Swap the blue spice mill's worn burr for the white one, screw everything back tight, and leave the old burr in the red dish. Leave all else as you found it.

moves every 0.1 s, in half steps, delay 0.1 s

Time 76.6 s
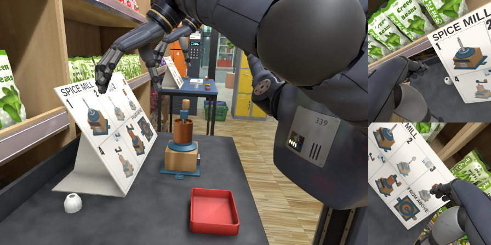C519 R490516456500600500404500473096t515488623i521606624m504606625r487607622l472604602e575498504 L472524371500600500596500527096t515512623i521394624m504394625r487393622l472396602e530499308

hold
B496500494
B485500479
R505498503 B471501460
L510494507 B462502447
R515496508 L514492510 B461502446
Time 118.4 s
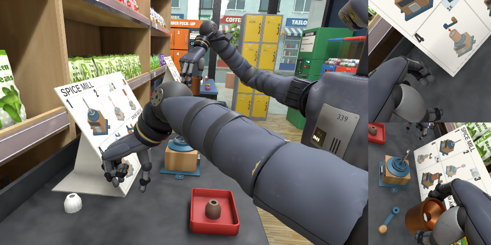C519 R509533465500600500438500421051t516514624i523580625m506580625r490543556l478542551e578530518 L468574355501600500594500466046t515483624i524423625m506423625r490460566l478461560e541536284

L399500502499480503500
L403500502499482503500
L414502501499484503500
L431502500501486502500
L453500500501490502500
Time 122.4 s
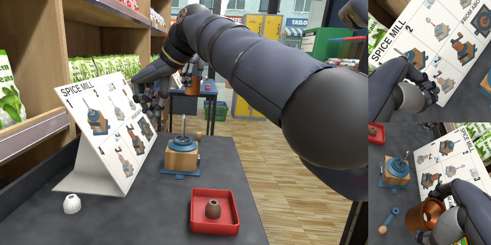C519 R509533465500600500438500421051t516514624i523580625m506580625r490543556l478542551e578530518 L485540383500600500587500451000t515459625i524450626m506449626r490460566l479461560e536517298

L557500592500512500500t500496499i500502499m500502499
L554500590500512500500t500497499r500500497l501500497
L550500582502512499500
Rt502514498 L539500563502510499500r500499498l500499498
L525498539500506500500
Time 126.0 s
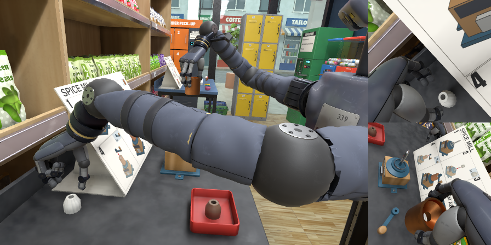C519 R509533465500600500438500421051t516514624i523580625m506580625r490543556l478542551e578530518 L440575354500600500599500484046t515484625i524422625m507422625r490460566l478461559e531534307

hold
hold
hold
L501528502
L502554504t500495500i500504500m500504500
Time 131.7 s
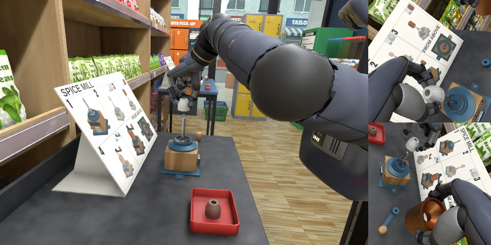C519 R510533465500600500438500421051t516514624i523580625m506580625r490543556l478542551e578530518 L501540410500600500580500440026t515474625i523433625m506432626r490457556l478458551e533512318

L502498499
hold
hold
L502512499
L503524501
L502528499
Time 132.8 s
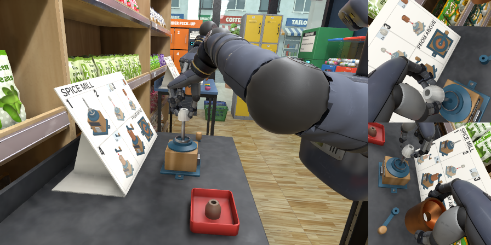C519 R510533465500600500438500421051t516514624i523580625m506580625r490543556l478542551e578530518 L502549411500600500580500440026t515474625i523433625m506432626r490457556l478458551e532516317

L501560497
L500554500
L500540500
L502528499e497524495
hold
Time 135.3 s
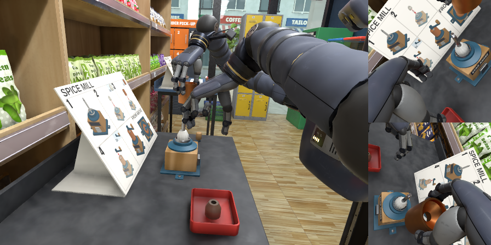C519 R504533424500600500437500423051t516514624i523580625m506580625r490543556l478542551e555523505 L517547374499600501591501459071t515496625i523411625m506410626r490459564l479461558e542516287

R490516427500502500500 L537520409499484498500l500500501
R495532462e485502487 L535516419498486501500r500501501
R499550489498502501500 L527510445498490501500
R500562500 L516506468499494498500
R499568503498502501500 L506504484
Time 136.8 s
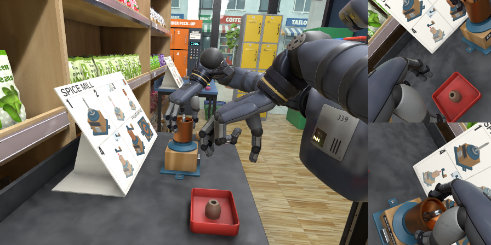C519 R502559410500600500412500452051t516514624i524580625m506580625r490543556l478542551e547528499 L526552352500600500596500471071t515497625i523411625m506410626r490460566l479461560e558521266

R498502501500604500500e450466437
R498500501501588502500
R499500503501564502500e471466449
R499502503500536500500
Rt501516498i500494499m500493498
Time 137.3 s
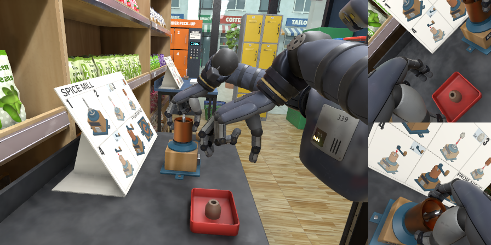C519 R501558410499600500404499527051t516513624i524579625m506579625r490543556l478542551e536520485 L526552352500600500596500471071t515497625i523411625m506410626r490460566l479461560e558521266

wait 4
Rt500509499i499497500m500497499
Rt500501500i500499500m500499500
Rt500499500i500501500m500501500
Rt500498500i500503500m500503500
Rt500497500i500504500m500504500
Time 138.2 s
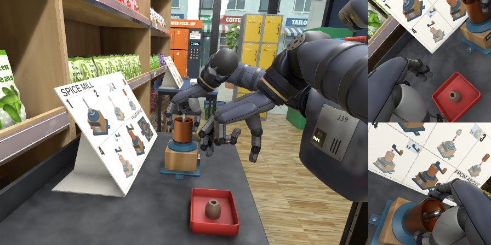C519 R501559410499600500404499529054t517511624i524580625m506580625r490543556l478542551e536519483 L526552352500600500596500471071t515497625i523411625m506410626r490460566l479461560e558521266

Rt499494500i500507500m500506500r500499502l500499501
Rm500505500r500500504
Rt499497500r500499503l501498505
Rt499500500i499501500r500498506l501499503
Rr500498505l501498504
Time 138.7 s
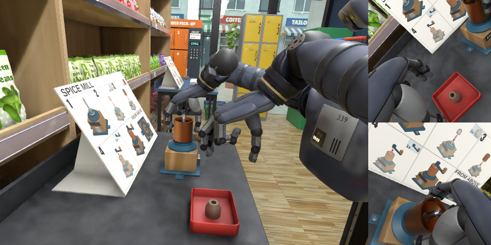C519 R501559411500600500404500529067t516505624i524587625m506587625r490542560l478540554e536519483 L526552352500600500596500471071t515497625i523411625m506410626r490460566l479461560e558521266

R493498495500494500500t499501500r500499505l501499503
R477492484500482500500r500500502
R465486477500474500500r500500502l500500502
R457482474500470500500
R450484479500470500500t500506500l500500501
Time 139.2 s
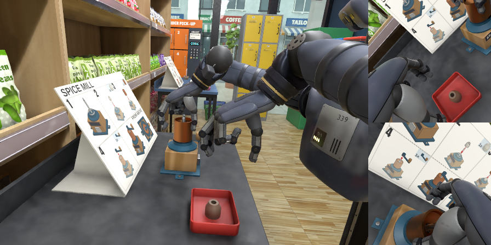C519 R495556406500600500401500512073t517499624i524587625m506587625r490540566l479538558e535519482 L526552352500600500596500471071t515497625i523411625m506410626r490460566l479461560e558521266

R444490494500470500500t498509500l500501501e502504504
R447496514500470500500t494511500e511506519
R463498538498468501500t491509500
R489502552498468501500t488505500
R521504550500468500500t487498500
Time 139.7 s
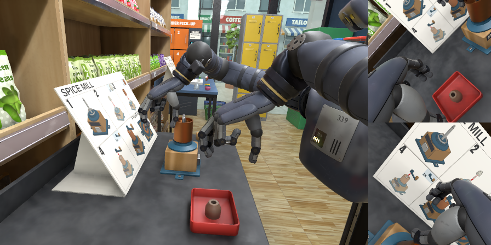C519 R484555409500600500401500484054t519518624i524587625m506587625r490540566l479539559e538522488 L525552352500600500596500471071t515497625i523411625m506410626r490460566l479461560e558521266

R546504531500468500500t490491500
R559504503500468500500t495488500
R557502475500468500500t500488500
R546502453500468500500t505490500
R529502440500468500500t510495501
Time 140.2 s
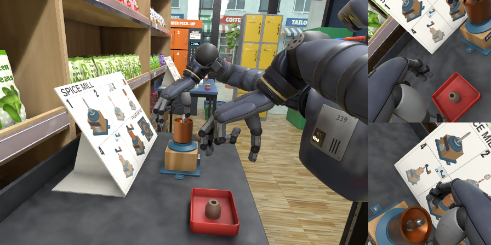C519 R497556410500600500410500456071t501501622i524587625m506587625r490540566l479539559e544525495 L526552353500600500596500471071t515497625i523411625m506410626r490460566l479461560e558521266

R507500430500468500500t513501502e471494467
R479500437498470501500t516507502 L497502495500498500500
R453502454498470501500t508514501
R444504485500470500500t499515501 L496502500500500500500
R448504520500470500500t495512500
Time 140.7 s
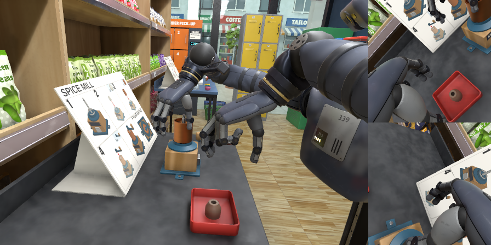C519 R493555396500600500425500434070t525502624i524587625m506587625r490540566l479539559e538525488 L526552351500600500596500472071t515497625i523411625m506410626r490460566l479461560e558521266

R464504550500468500500t493506500
R486506573500468500500t491499500 L500498504
R516510575499468498500t490491500
R554516554497468499500t492490500
R570516522498468501500t497504500i500494500m500495500 L502500499
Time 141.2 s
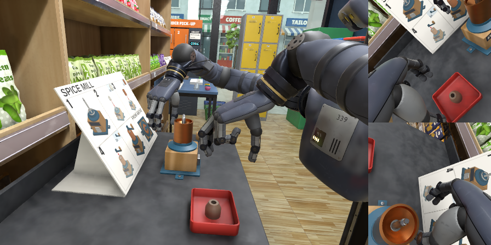C519 R490557410500600500446500416061t515511624i523587625m506587625r490540566l479539559e542530494 L526552353500600500596500471071t515497625i523411625m506410626r490460566l479461560e557521266

R564514498500468500500t501506500e521508521
R543510488502476499500t502506500i500494500e508498507
R519504493502488499500t502504500i500495500m500495500
R505502497t502499500i500499500
Rm500500501
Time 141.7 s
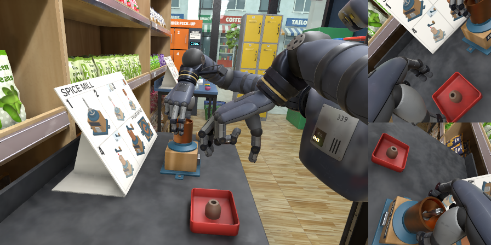C519 R501560411500600500464500407053t513513624i524582625m506581625r490540566l479539559e547532500 L526552352500600500596500471071t515497625i523411625m506410626r490460566l479461560e558521266

Rt503514499i500493500m500495499r500500499l500500499
Rt503531494i499485498m500488497r500500497l500500497
Rt504543487i498479496m500481494l501500497
Rr500500497
Rt505542487i498478496m499480495r500500497l501501498
R499498498498512501500l501501498
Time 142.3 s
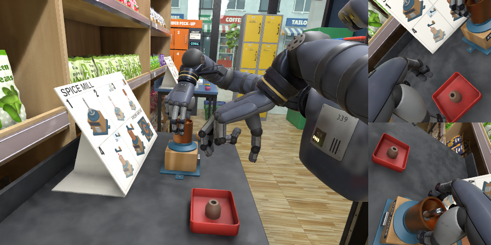C519 R502560411500600500464500407050t513515624i524580625m506580625r490540563l479539556e547532499 L526552353500600500596500471071t515497625i523411625m506410626r490460566l479461560e558521266

R499500498500538500500r500500497l500500498
R500500500500564500500t506542486r500500497l500500498
R500500500500580500500
R500500500500588500500r500501498l500501498
R499500498500590500500
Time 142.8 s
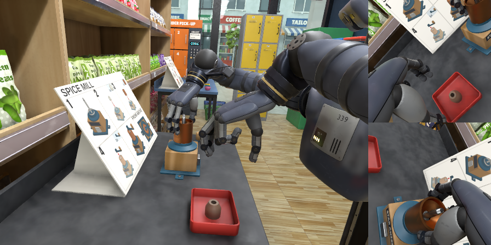C519 R502560411500600500424500435049t512515624i525580625m506580625r491540559l479540553e548530500 L526552352500600500596500471071t515497625i523411625m506410626r490460566l479461560e558521266

R499500498500586500500e468472465
R497500499500578500500t512541487r499501498l500501499
R497500499500566500500
R498500501502554499500t516541487i495479496m500480494l500501499
R497500504502538499500t518541487r500502499
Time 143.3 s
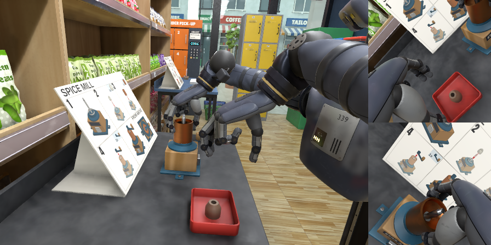C519 R502560410500600499400500498047t504517623i526579625m506579625r490541556l478542551e541524492 L526552352500600500596500471071t515497625i523411625m506410626r490460566l479461560e558521266

Rt520541487i495478495
R499498494500506500500
Rt521541486m500484495
hold
R500500496501512497500t522542486e493488486
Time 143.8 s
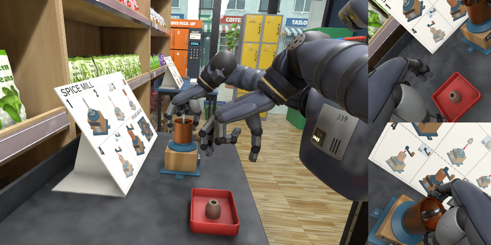C519 R502560411499600500401499510046t505517623i524579625m505576625r490543556l478542551e538522488 L526552353500600500596500471071t515497625i523411625m506410626r490460566l479461560e557521266

R499500494499536498500
R498498487500542500500t521541486m500486496e478474459
R498498486500526500500e487476473
Rt513538488i498480496m500486496
hold
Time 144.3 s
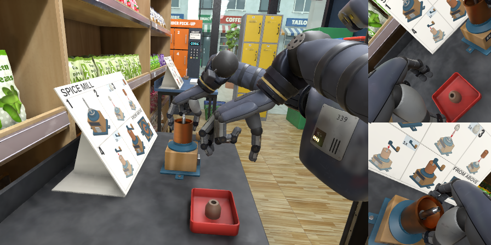C519 R502560412499600501405499532042t504519623i523579625m505573624r490543556l478542551e536518484 L526552353500600500596500471071t515497625i523411625m506410626r490460566l479461560e557521266

hold
Rt509521496i499489498m500493498
Rt503502500i500499500m500499500
Rt502498500i500502500m500501500
Rt503497500i500503500m501502500
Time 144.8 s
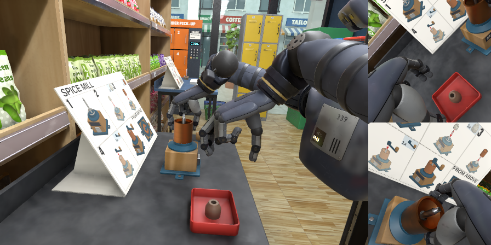C519 R502560412499600500406499533043t500518622i523579625m504574624r490543556l478542551e536518483 L526552353500600500596500471071t515497625i523411625m506410626r490460566l479461560e558521266

Rt504498501i500504500m501503500
Rt507492501i500507500m501506500r500499502l500499501
Rt511489501i500509500m501512500r500498504l500498503
Rt514490501i501505500m501512500r500499503l501498506
Rt509496501i501500500m501505500r500499506l500499503
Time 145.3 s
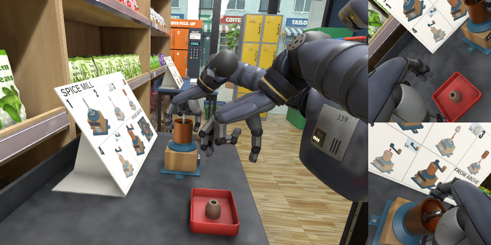C519 R501560410499600500405499532065t508507623i523588625m506585625r490541558l478541553e535518483 L526552352500600500596500472071t515497625i523411625m506410626r490460566l479461560e558521266

Rt504501501m501499501
Ri500498500r500500504l500500502
R500500500500504500500t500502500r500500502e501492497
Rr500500502e503484496
R500500500500498500500t500501500l500500502
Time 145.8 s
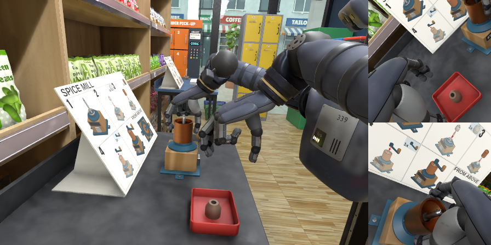C519 R501560410500600500406500534065t515507624i524587625m507586626r490541564l478540557e536516482 L526552352500600500596500471071t515497625i523411625m506410626r490460566l479461560e558521266

R500500500500492500500e508490507
R501500502500484500500r500499501e511494515
R503500501500468500500l501499501
R502500499500446500500
R500500500500434500500t500506500i500494500m500495500
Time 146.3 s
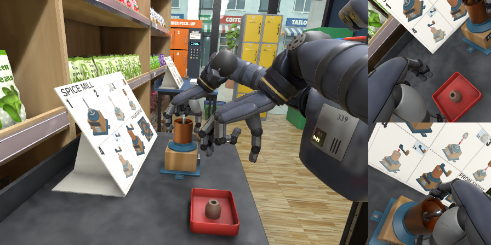C519 R502560410500600500400500509065t515507624i524587625m507586626r490540566l479539559e540517488 L526552352500600500596500471071t515497625i523411625m506410626r490460566l479461560e558521266

R499500503500434500500
R501500502500450500500m500495500
R500500500500476500500t500499500i500495500m500495500
Rt500499500i500499500m500494500
Rm500494500
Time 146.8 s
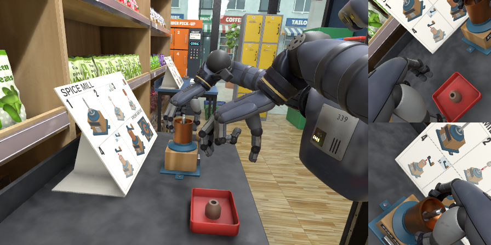C519 R501560410500600500404500473055t515510624i524581625m507579626r490540566l479539559e545521495 L526552352500600500596500471071t515497625i523411625m506410626r490460566l479461560e558521266

R502500499500504500500t501514499i500494500m500494498r500500499l500500499
R502500499500512500500t502531495i499486498m499488496r500500497l500500498
R504500498500520500500t503543488i498479496m499481493l501500497
R501498497500528500500t504541488m499480493r500500497
R501498497500530500500t507542487i498478495m500477493r500500497l501501497
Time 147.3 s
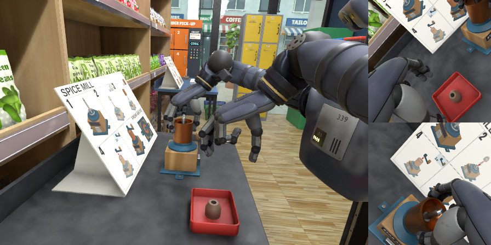C519 R502560410500600500401500484050t512514624i524579625m506579625r490540563l479539557e543521494 L526552352500600500596500471071t515497625i523411625m506410626r490460566l479461560e558521266

R499498498500528500500r500500497
R499498498500522500500t513541487r500500497l500500498
Rt515542487i496480496r500500497l500500498
hold
Rt518542487m497476492r500501498l500501498
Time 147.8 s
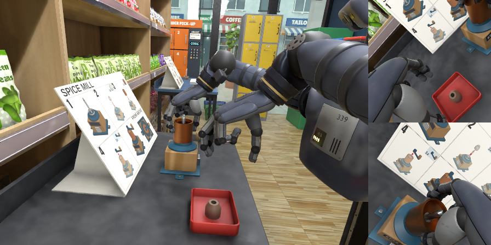C519 R501560410500600500400500500049t506515624i525577625m508579625r491540559l479540553e540519490 L526552352500600500596500471071t515497625i523411625m506410626r490460566l479461560e558521266

Rt519542486
Rt520543486r500501498
hold
R502498499t521543486r499501499l500501499
hold
Rt522543485i496479495r499502499
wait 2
R501496497t514525496i497488498m498486497
R501492497t501502500i500499500m500499500r500499500
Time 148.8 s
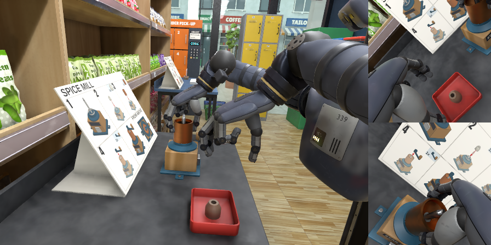C519 R502560410500600500400500499049t508514624i525577625m508579625r490543556l478541551e540519490 L526552353500600500596500471071t515497625i523411625m506410626r490460566l479461560e558521266

R501490497t500499500i500501500m500501500
R502488499500504500500t499498500i500502500m501502500
R502474499500494500500t500497500i500503500m500503500
R500460500500482500500t502493500i500507500m500506500r500499502l500499501
R501438502500476500500t504492500i499510500m499510499l500499504
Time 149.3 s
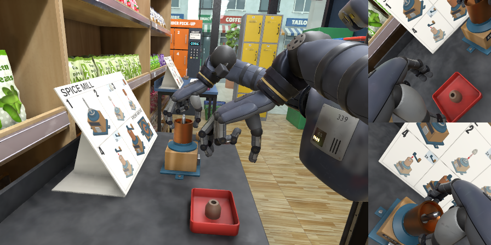C519 R502554409500600500400500494059t508509624i525582625m508584626r490541557l478541551e541517490 L526552352500600500596500471071t515497625i523411625m506410626r490460566l479461560e558521266

R502426508500474500500t505495500i499506500m499506499r500499506l500499503
R505452533500470500500t505499500i499502500m499501499l501499505
R507492561500468500500t503501500r500500503l500500503
R508528582500468500500r500500502l500500503
R509552589500470500500t501501500r500500502l500500502
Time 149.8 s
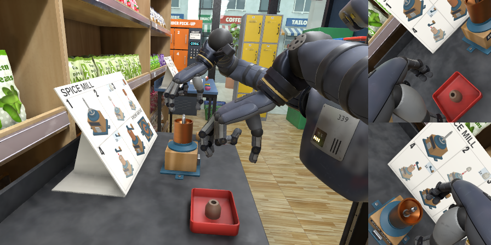C519 R503545418500600500405500470068t514505624i524588625m507588625r490540562l478540557e548518498 L526552352500600500596500471071t515497625i523411625m506410626r490460566l479461560e558521266

R510566586499472498500
R509570580500472500500t501505500i500496500m500496500r500500503l501499502
R507576574500472500500t501513500i500488500m500488500
R507580570500472500500t500513500m500488500
R507576561500476500500t500511500i500488500m500488500
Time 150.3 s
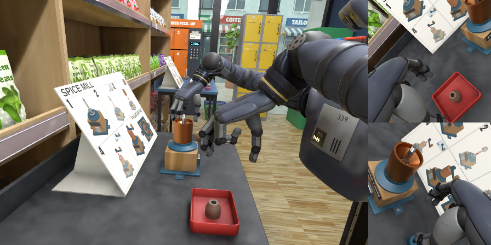C519 R505566443500600500418500443048t515515624i524578626m507579625r490540566l479539560e575534517 L526552352500600500596500471071t515497625i523411625m506410626r490460566l479461560e558521266

R505564547500480500500t500508500i500495500m500495500
R503538525500488500500t500502500i500494500m500496500
Rt500502500m500497500
Rt500499500i500499500m499500500
R499498498t501509498i499495499m500496499r500500499l500500499
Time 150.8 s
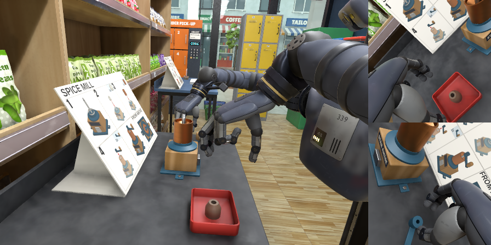C519 R506576449500600500423500436035t515521624i524570626m506571625r490540566l479539560e582536519 L526552352500600500596500471071t515497625i523411625m506410626r490460566l479461560e558521266

Rt500502500i500499500m500499500r500501500l501500500
Rt500507499i499495499m500496499r500500499l500500499
R501508502500496500500t499498501i500502500m500500501r500500501l500500501
R500524504500488500500
R501536506500486500500t500497501
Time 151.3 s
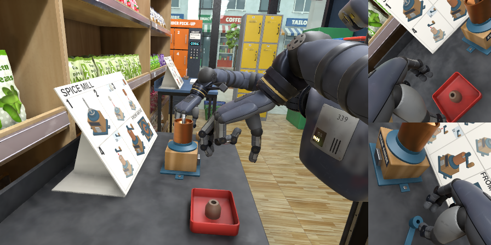C519 R506578449500600500426500433029t515525624i523569625m506570625r490540566l478539560e582536519 L526552352500600500596500471071t515497625i523411625m506410626r490460566l479461560e558521266

R501538506500490500500l501500500
R502534504500494500500
R500530500
R500522500t500506500i500496500m500495500
R500514500
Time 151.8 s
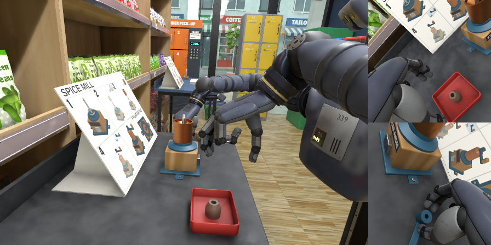C519 R506586450500600500430500429030t515525625i523569625m506569625r490540566l479539560e583537519 L526552352500600500596500471071t515497625i523411625m506410626r490460566l479461560e558521266

Ri500496500m500495500
Rt500505500i500496500m500495500
R500500500t500499500i500496500m500495500
Rt500499500i500496501m500499500
Ri500496500m500500499
Ri500495500
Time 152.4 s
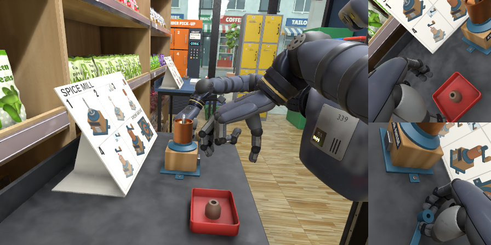C519 R506587450500600500430500429020t515528625i524563625m506563626r490540566l479539560e583538519 L526552352500600500596500471071t515497625i523411625m506410626r490460566l479461560e558521266

Rt500507499i500497499m500496499
Rt501516496i499494498m500492498r500500497l500500498
Rt502523492i498491496m499489496l500500497
Rt502521493r500500497l501500497
Rt502521493i498489497m499489496r500500497l501500497
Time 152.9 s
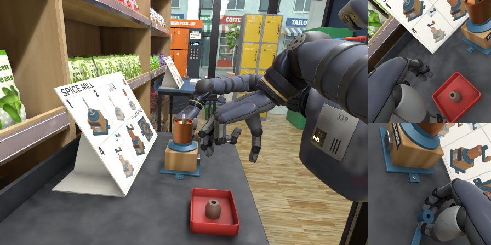C519 R506587450500600500430500429017t515530625i524561625m506562625r490540564l479539558e583538519 L526552352500600500596500471071t515497625i523411625m506410626r490460566l479461560e558521266

R500500500r500500497
Rr500500497l500500498
R500502500r500500497l500500498
hold
Rr500501497l500501498
R500498500t502525491i498488495m500488494l500501498
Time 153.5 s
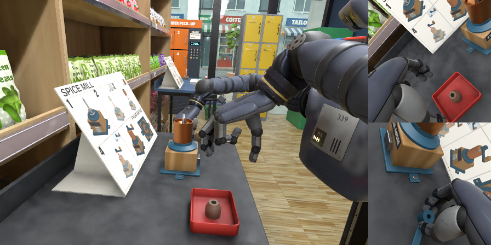C519 R506587450500600500430500429016t515530624i523560626m506561625r490540559l479539554e583538519 L526552352500600500596500471071t515497625i523411625m506410626r490460566l479461560e558521266

R499482498t502527490i498487495m500487494
R498460492t502526490i498488495r500501499l500501498
R499440474t501521493i499491497m500490496
R496428455500498500500t502522492r499501499l500501499e462482489 Le500500500
R493422444t502525491i498489496m499488495r499501499
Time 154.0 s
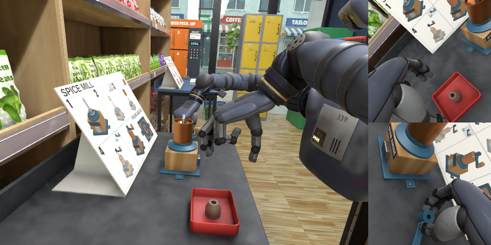C519 R505580448500600500430500429016t515530624i523560625m506561625r490541557l478541551e581537519 L526552353500600500596500471071t515497625i523411625m506410626r490460566l479461560e558521266

R493420439t503528489i498488495m499486493r499501499l500501500
R494420436502498499500t503529489i498487495r500502499
R494418436i498487495
R492418437500498500500
R492418437e444456462
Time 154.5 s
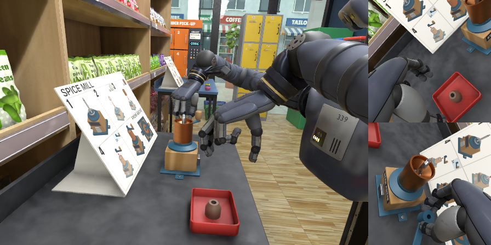C519 R504556430500600500431500428015t515530625i524559625m506561625r490543556l478542551e561529510 L526552352500600500596500471071t515497625i523411625m506410626r490460566l479461560e558521266

R494418436
R494426436500498500500
R495460438
R495494447
R496508469
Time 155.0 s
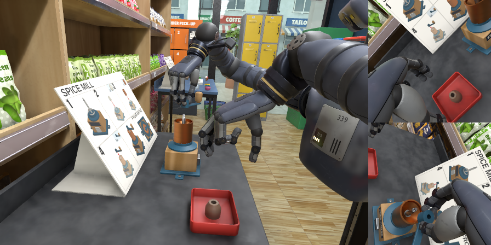C519 R502540414500600500432500427015t515530625i524559625m506561625r490543556l478542551e550520500 L526552352500600500596500471071t515497625i523411625m506410626r490460566l479461560e558521266

hold
hold
hold
R502508499
R501516497
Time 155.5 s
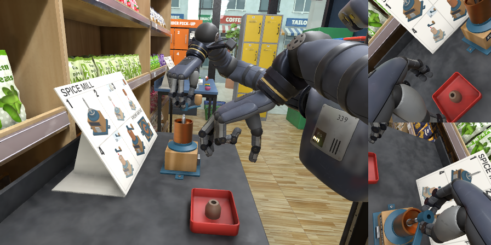C519 R502541410500600500432500427015t515530625i524559625m506561625r490543556l478542551e548519498 L526552353500600500596500471071t515497625i523411625m506410626r490460566l479461560e558521266

R500520500
R500518500
R501516502
R499514503500502500500t504529488
R499508503500516500500
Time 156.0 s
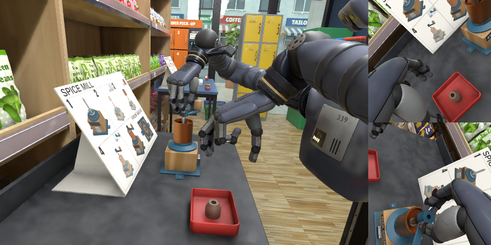C519 R502545410500600500432500427015t515530625i524559625m506561625r490543556l478542551e548521499 L526552352500600500596500471071t515497625i523411625m506410626r490460566l479461560e558521266

R497504504502536499500
R497504504502564499500e495466485
R499504503502588499500
R499504503502600499500
R499504503500594500500
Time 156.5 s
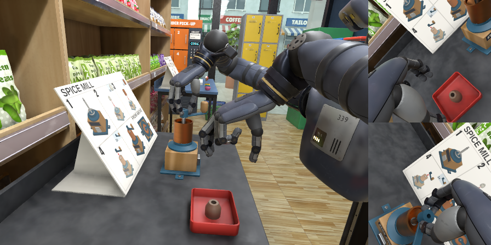C519 R502546410500600500404500472015t515531624i524560625m506562625r490543556l478542551e545513493 L526552352500600500596500472071t515497625i523411625m506410626r490460566l479461560e558521266

R499504503501560502500
hold
hold
hold
R499502503t503521493i498490497m500488495
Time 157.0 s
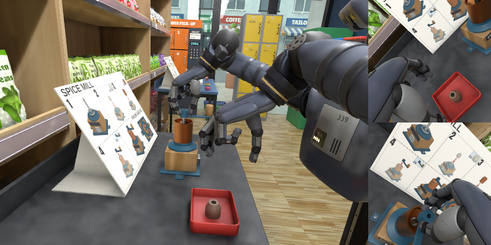C519 R502546410499600500400499507015t515531624i524560625m506562625r490543556l478542551e542510488 L526552352500600500596500471071t515497625i523411625m506410626r490460566l479461560e558521266

R499500503t501507498i499497499m500496498
R499498503t500499500i500501500m500501500
R499494503t500498500i500502500m499502500
R502480504501502511500t500498500i500503500m499503500
R508468507501502520500t500497500i500504500m500504500
R521476525502500519500t500490499i500513500m500512500r500498504l501498503
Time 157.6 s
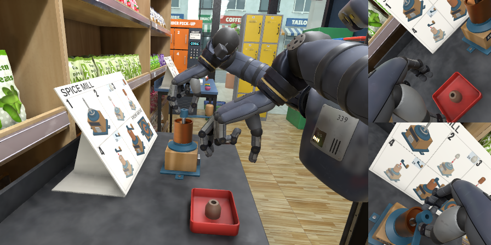C519 R501543411494600500400494508022t515527625i525563625m506564625r490543556l478542551e543509488 L526552352500600500596500471071t515497625i523411625m506410626r490460566l479461560e558521266

R534490544502500513500t500491500r500499503l500499503
R543500539502500508500i499509500r500498507l501498505e538502542
R548504521500500504500t500498500r500499504l500499503
R538502491501498502500l500500502
R520500464r500500502l500500502
